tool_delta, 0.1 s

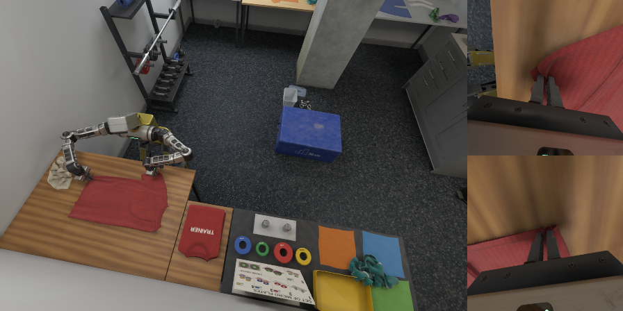R -1109 1526 620, 1 100 0, 16 0 99, 9. L -598 1526 666, 0 100 1, -17 0 -99, 8. Base. Camera 2361, 2 87 49, 100 -2 0

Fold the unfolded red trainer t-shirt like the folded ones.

R500497503500500500497 L501502503500500500497 B500500500
